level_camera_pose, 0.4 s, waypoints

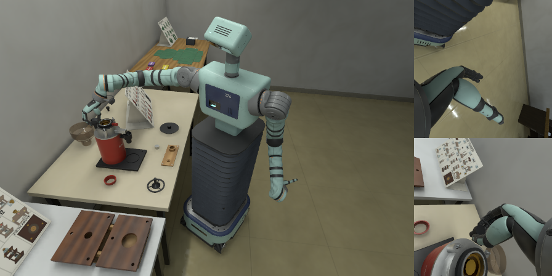R -507 618 870, 1 100 -1, -88 1 -47, 19, tips 13 23 104, 17 55 105, 3 54 105. L 550 981 867, 89 -7 46, 22 -82 -54, 81, tips 13 10 103, 18 -89 104, 3 -90 105. Base. Camera 1633, 3 62 79, 100 -5 0
R373654467501600499412501453019t500500500i500500500m500500500 L637745467589493546522418446081t500500500i500500500m500500500 B500500500

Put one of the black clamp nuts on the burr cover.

R365651484500600500422500437005t500515496i500490497m500495498 L637745467589494545522419446081
